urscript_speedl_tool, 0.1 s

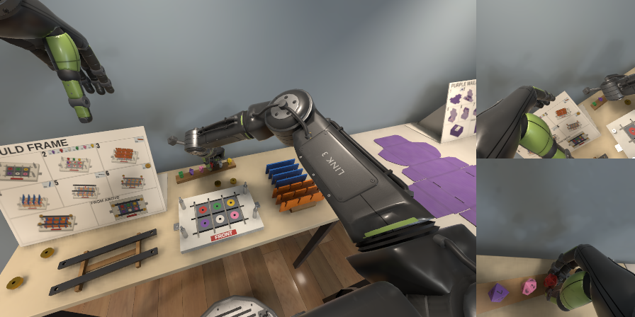R -112 503 505, 1 100 -2, 28 2 96, 13, tips 15 30 125, 24 62 126, 6 54 126, -10 40 66, -21 39 60. L -245 120 281, 0 100 0, 29 0 -96, 96, tips 15 12 123, 21 -106 124, 4 -106 125, -13 -107 122, -28 -104 102. Base. Camera 544, 0 68 74, 100 0 0

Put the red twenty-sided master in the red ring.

speedl(in_tool([0.000, 0.000, -0.030, 0.00, 0.00, 0.00]), a=5) # right
rq_move(243) # right
set_thumb([0.000, 0.049, -0.010]) # right
set_index([-0.010, -0.029, 0.000]) # right
set_middle([0.000, -0.025, -0.009]) # right
set_ring([0.001, -0.003, -0.011]) # right
set_little([-0.003, 0.000, -0.010]) # right
speedl(in_tool([0.000, 0.000, 0.000, 0.00, 0.00, 0.00]), a=5) # left
rq_move(0) # left
set_thumb([0.000, 0.000, 0.000]) # left
set_index([0.000, 0.000, 0.000]) # left
set_middle([0.000, 0.000, 0.000]) # left
set_ring([0.000, 0.000, 0.000]) # left
set_little([0.000, 0.000, 0.000]) # left
set_base([0.000, 0.000, 0.00])
